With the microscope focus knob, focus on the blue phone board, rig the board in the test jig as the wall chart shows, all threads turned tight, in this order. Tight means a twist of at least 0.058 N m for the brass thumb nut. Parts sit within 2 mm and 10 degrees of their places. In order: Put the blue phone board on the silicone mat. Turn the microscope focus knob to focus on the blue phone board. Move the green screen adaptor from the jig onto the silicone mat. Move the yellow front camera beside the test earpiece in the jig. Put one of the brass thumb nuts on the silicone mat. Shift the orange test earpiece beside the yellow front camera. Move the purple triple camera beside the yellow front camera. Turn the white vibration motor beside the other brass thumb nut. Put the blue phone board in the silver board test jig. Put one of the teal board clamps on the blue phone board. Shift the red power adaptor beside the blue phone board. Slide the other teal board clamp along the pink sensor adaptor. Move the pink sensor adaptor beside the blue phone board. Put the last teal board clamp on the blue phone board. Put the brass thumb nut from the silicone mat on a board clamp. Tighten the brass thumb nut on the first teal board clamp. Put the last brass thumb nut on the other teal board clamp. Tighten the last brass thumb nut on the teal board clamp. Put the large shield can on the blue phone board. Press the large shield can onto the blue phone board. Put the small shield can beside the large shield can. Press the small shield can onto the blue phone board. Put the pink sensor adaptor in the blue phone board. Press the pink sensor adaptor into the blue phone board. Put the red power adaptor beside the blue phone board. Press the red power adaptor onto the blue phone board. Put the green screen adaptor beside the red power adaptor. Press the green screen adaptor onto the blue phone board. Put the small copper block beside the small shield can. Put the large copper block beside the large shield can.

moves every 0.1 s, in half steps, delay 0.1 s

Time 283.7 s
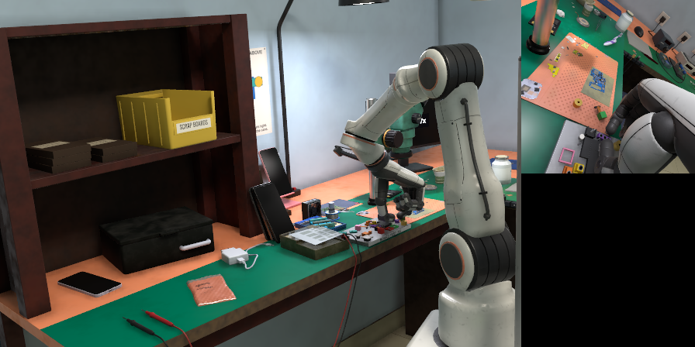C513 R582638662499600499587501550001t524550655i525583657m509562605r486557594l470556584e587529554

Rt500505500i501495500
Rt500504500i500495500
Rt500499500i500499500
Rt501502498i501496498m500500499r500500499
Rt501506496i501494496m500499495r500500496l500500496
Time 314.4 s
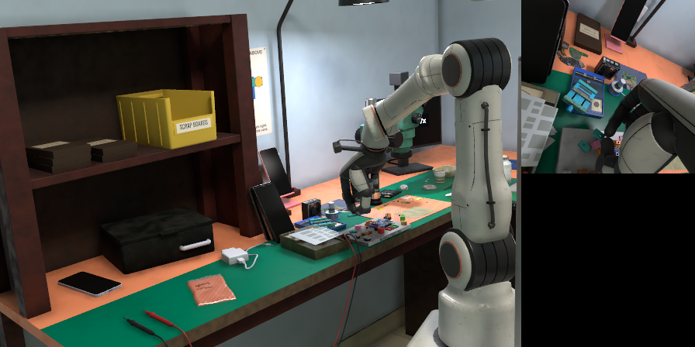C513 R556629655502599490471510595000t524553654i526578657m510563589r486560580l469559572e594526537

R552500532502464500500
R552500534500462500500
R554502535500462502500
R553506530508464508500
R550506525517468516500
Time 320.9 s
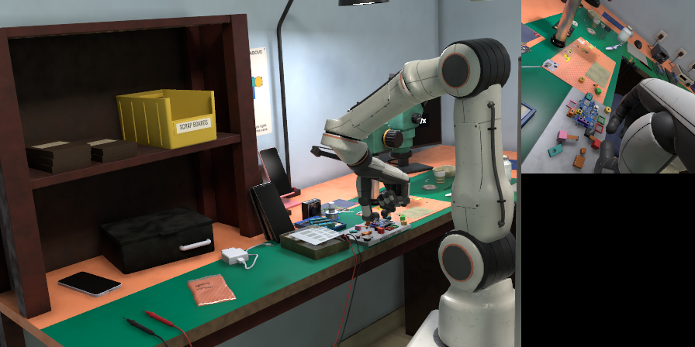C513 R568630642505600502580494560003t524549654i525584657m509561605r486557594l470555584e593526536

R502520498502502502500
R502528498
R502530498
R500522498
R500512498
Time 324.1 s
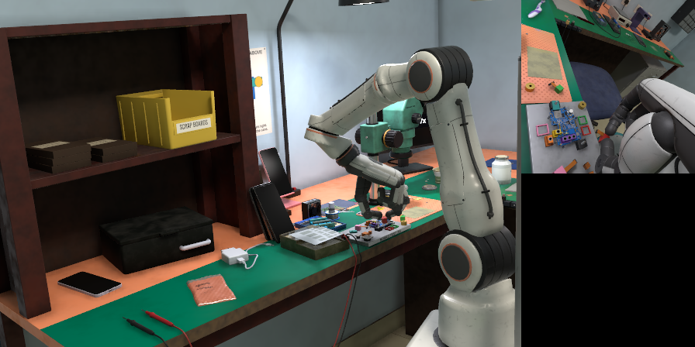C513 R570630641505600500600495493000t524552655i526580656m509564589r486561580l469559572e582530555

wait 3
R502500498
hold
hold
R502498500
hold
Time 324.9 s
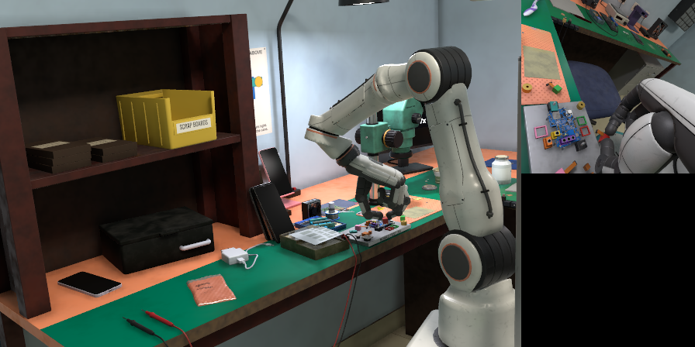C513 R571630641505600499600495493000t524552655i526580656m509564589r486561580l469559572e582530555

R500502500
R500514500501500506500
R502526498499500512500
R502526498500500508500
R500522498
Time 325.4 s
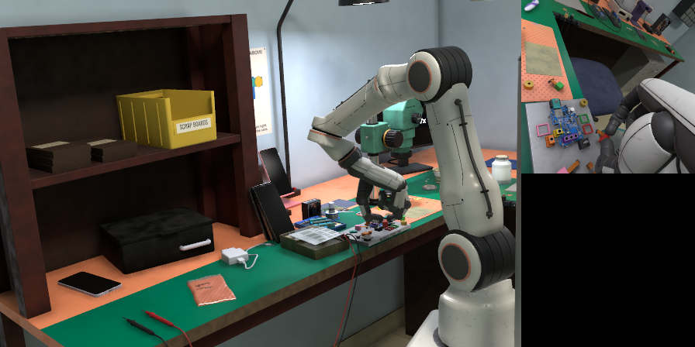C513 R571634642501600499600499493000t524552655i526580656m509564589r486561580l469559572e583530555

R500516500
R502508500
hold
R500500498
hold
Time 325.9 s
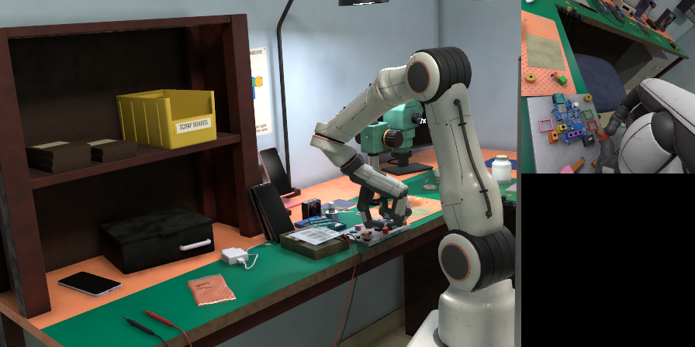C513 R571637642500600499600500493000t524552655i526580656m509564589r486561580l469559572e582530556

hold
Rt501505498i501496499
Rt499500500i500499500
Rt500499500i500501500
Rt500498500i500502500
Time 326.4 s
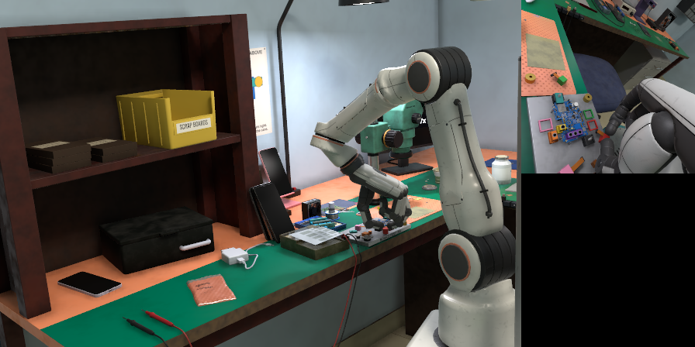C513 R571637641500600500600500493000t524552655i526581657m509564589r486561580l469559572e582530556

Rt500497500i499503500
Rt500495500i499505500m500499507r500499502l500500504
Rm500497510r500497509l500498505
Rm500498510r500498506l501497508
Rm499500508l501499505
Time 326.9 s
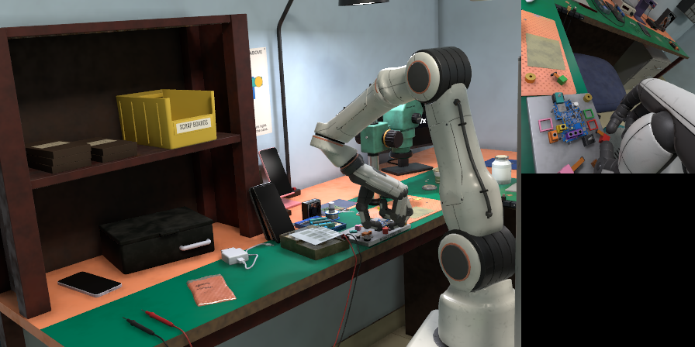C513 R571638641500600499600500493006t524547655i525586657m509562596r486559584l469558576e582530556

Rm499502505r500500503l500501504
R500494500m500501503l500500502
R500484500m500500502r500500503l500500502
R500476498m500500502r500500503l501499501
R502474498r500500503l501499501
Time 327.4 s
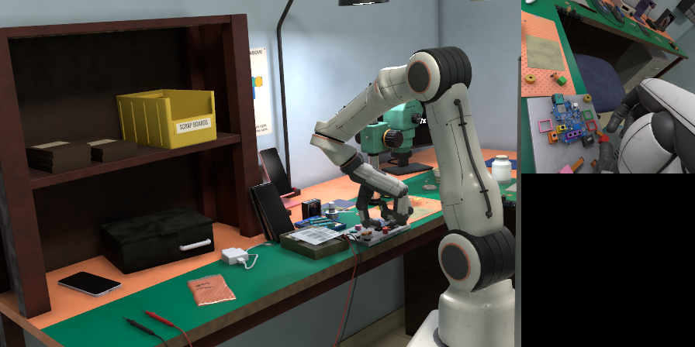C513 R571636641500600499600500493007t524546655i525587657m509561604r486558590l469557583e583530556

R489474504500504500500l501499501
R465474511500514498500r500499502l501499501
R443482516499522496500
R430492521497528493500
R428502521497528495500
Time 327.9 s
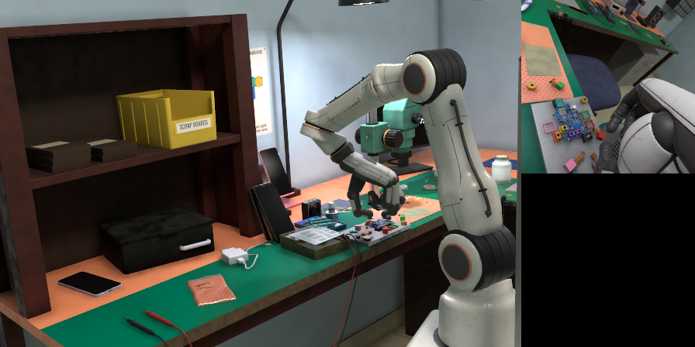C513 R564629644501600500599499483007t524546655i525587657m509561605r486557594l470555584e579531560

R434508518499526496500
R456506513500518498500
R480504506500508500500
R496500501
hold
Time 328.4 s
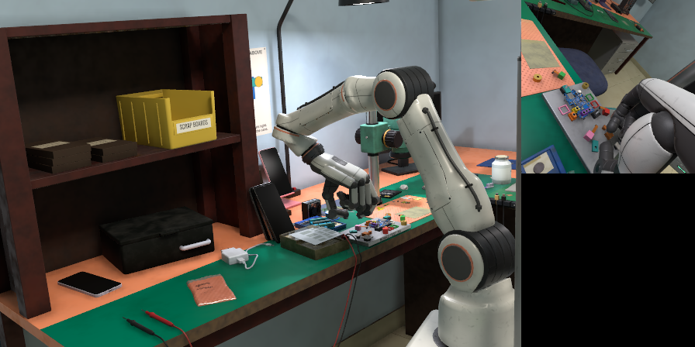C513 R550630648506600498593494465007t524546655i525587657m509561605r486557594l470555584e569539573

hold
R500518498
R500538500
R502540500500502500500
R502528498
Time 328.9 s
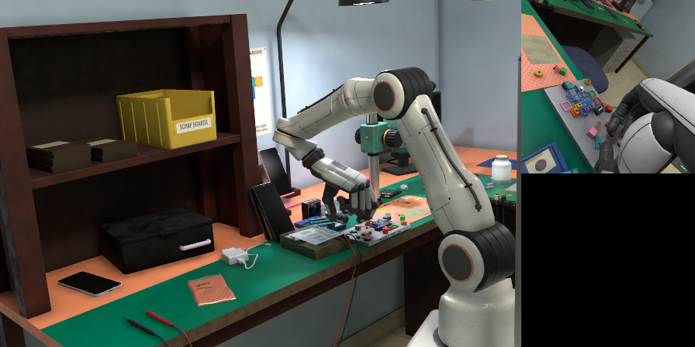C513 R550635648505600498593494465007t524546655i525587657m509561605r486557594l470555584e568540574

R500516498
R500508500
hold
R502500498
hold
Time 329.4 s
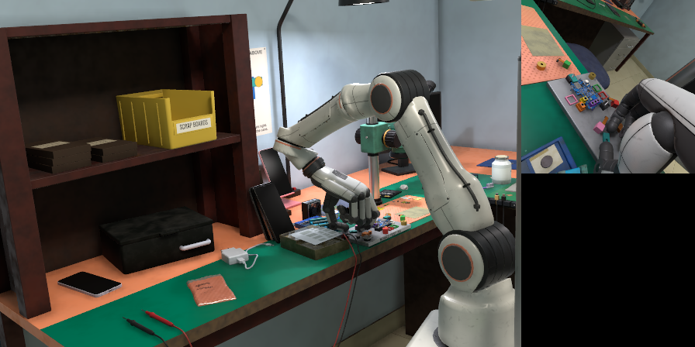C513 R550639648505600498593494464007t524546655i525587657m509561605r486557594l470555584e567541575

R500498498
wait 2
Rt501505500i501494500
hold
Rt500504500i501494500
Rt500500499i500498498
Rt500503498i500495497m500500498r500501497l500501498
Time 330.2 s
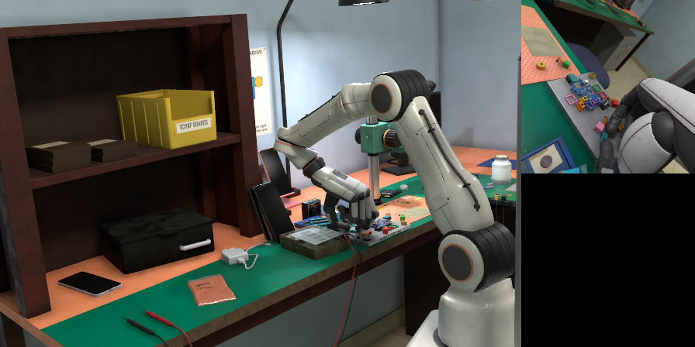C513 R550639648505600498593494464002t525549655i526583658m509562605r486557594l470555584e567541575

Rt501507496i501492495m500499495r500500496l501500496
R502494498t501509496i502492496r500500496l501501496
R502484498t501509496i502491496m500500495r500500496l501501496
R500472498t500506498i501494498m500500495r500500496l501501496
R500462498m500500496r500501496l500501497
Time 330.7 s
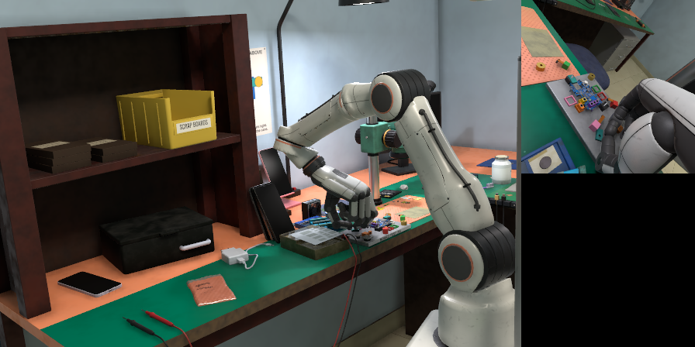C513 R551638648505600498593494464000t525556651i527575653m509561600r486557589l470556580e568541575

R504462499500492500500t499499503i499500503m500501508r500500507l500499506
R506478499500490500500t499500503i499500503
R504494499t500502502i500499502
Rt500504501
Rt500502499i500497499m499500500r499500499
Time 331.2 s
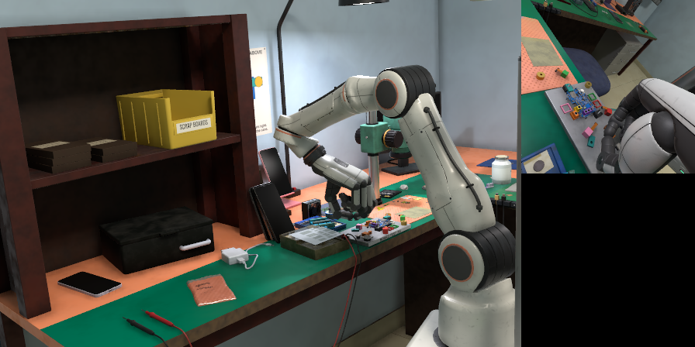C513 R551631648505600498595495468000t524556655i526575657m509562605r486557594l470556584e569539572

R500494498t500500499i500499499
R500490498t500496499i499503499
R502492500500488500500t500493500i499508500r500500501
R505496503500472500500i499508500m500500501
R507496504500456500500t500496500
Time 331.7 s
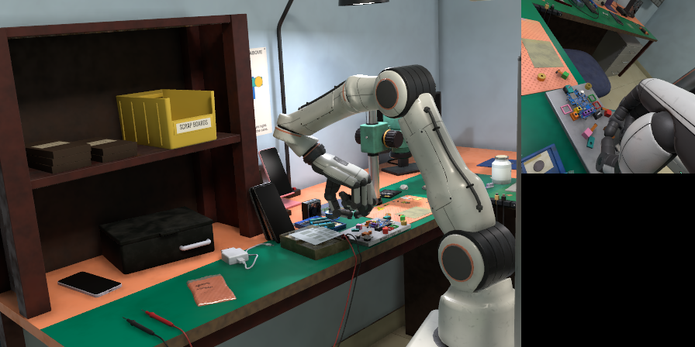C513 R551630648505600498596494471000t524553654i526579656m509562605r486557593l470556584e570538571

R509496506502446500500i500502500
R508496508502436500500
R510496508502428500500m499500500
R510496508502428500500
R510498508502428500500
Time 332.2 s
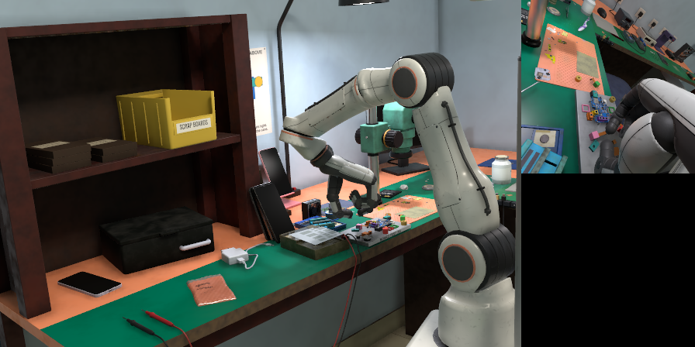C513 R553630651505600500597495525002t524549654i526584657m508562606r486557594l470556584e577532559

R512498509502430498500
R511498507502436498500
R509498506502444500500
R507498506502454502500i501500500
R505498503502472500500
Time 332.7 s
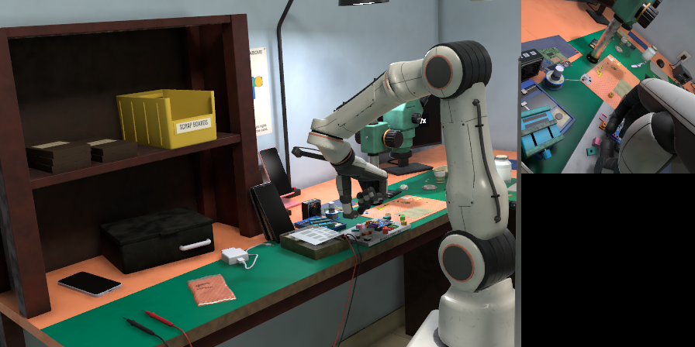C513 R556630653504600503564495577002t524549654i526584657m508562606r486557594l470556584e588527543

hold
R502498500
hold
hold
R500508500502502502500
R500522500i499501500m501500500
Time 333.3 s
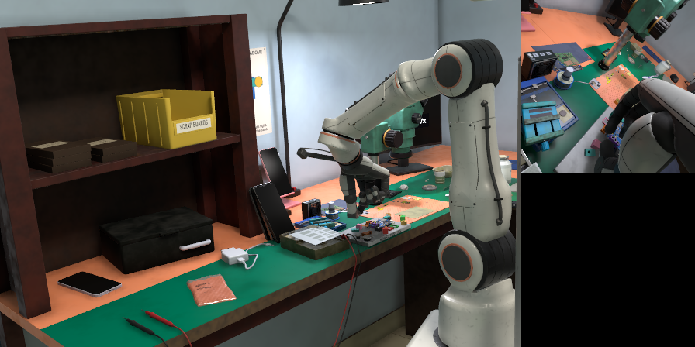C513 R556630654504600504554495584002t524549654i527584657m508562606r486557594l470556584e591527540

R502530498
R502528498i499500500
R500520500i499500500
R500512500
R500504500
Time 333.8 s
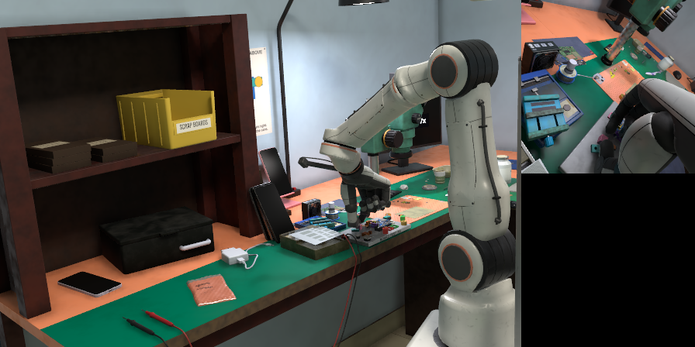C513 R556637654503600504555495584003t524549654i526584657m509562606r486557594l470556584e589527542

hold
hold
Rt500501500i500499500
Rt500505500i500495500
hold
Rt500504500i500495500
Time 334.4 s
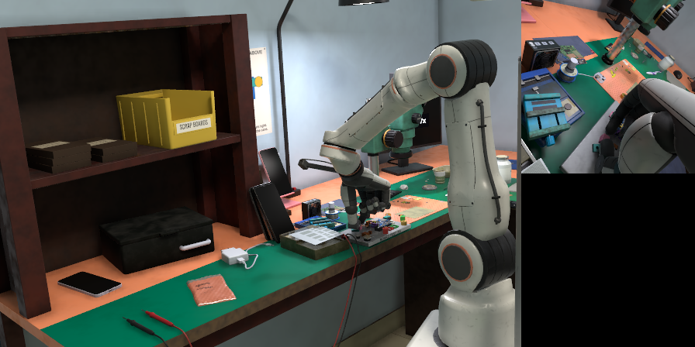C513 R556638654503600504555495584000t524552654i526582657m509562606r486557594l470556584e589527543

Rt500499500i500499499
Rt501502498i501495497m500500498r500500498l500500499
Rt501506497i501493496m500499495r500500496l500500496
Rt501509496i501492496r500500496l501500496
Rm500500495r500500496l501501496
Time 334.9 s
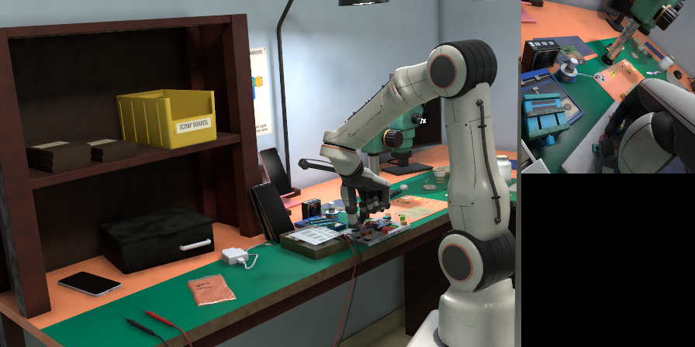C513 R556637654503600504555495584000t524552655i526580657m509561602r486557591l470556582e589527542

R500492498i502491496m500500495r500500496l501501496
R500482498m500500496r500501496
R500476500m500500496r500501496l500501497
R500476500t502510495m500500496r500501496l500501497
R501478513500502500500m500500496r500501496l500501497
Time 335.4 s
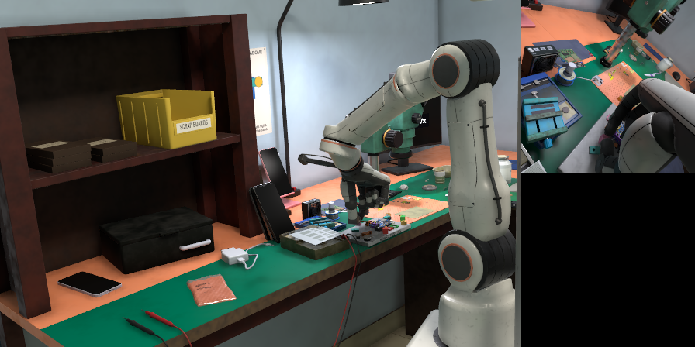C513 R556634654503600505555495584000t524552655i526580657m509561595r486557585l470557576e590527541

R503480531500504500500m500501496r500501497l500501497
R502488529i501492496r500501497
R501494513m500502498r499502498l500501499
hold
hold
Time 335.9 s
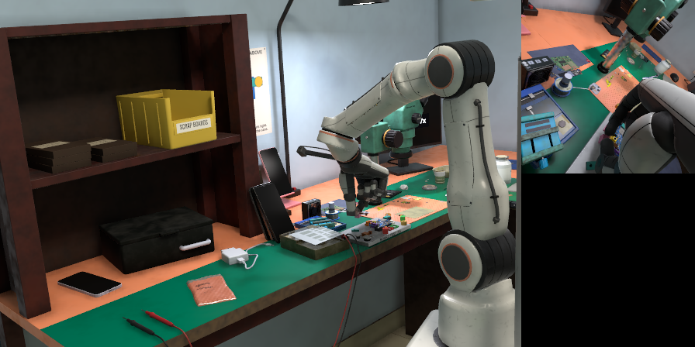C513 R557630659503600504556495583000t524552655i526580657m509563590r486559580l469559573e589527544

R500514500495500503500m500501499r500502499
R502528502491500504500
R502530500493500503500
R500522498
R500514498500500500500
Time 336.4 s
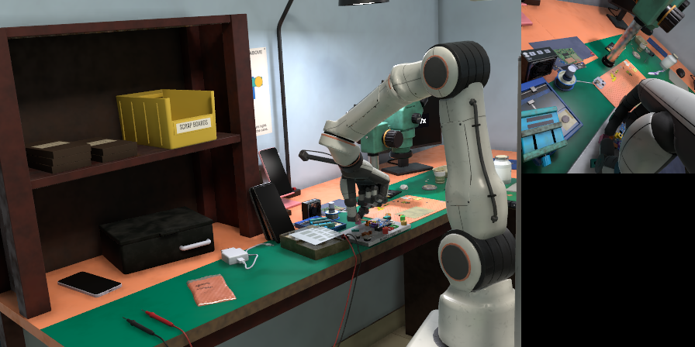C513 R557636659501600500556500583000t524552655i526580657m509564589r486561579l469559573e588527546

R500508500
R500502500
hold
hold
Rt501505498i501496498
Rt501500500i500499500
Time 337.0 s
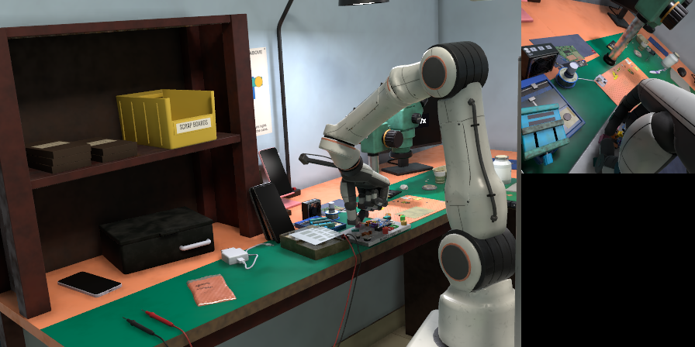C513 R557637659501600500556500583000t524552655i526580657m509564589r486561579l469559573e587528547

Rt500499500i500501500
Rt500498500i500502500
Rt500497500i500503500
Rt500495500i499506500m500498507r500498506l501497504
Rm500497510r500498505l500498504
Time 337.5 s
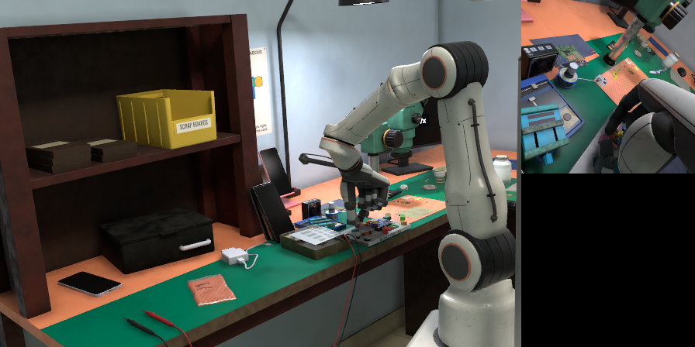C513 R557637659501600500556500583003t525549655i526583657m509564589r486561580l469559573e587528547

Rm500498511r500497509l501498507
Rm500500509r500500505
Rm500502505r500501505l500500502
R500494498m500501503r500500503l500500502
R500486498l500500502
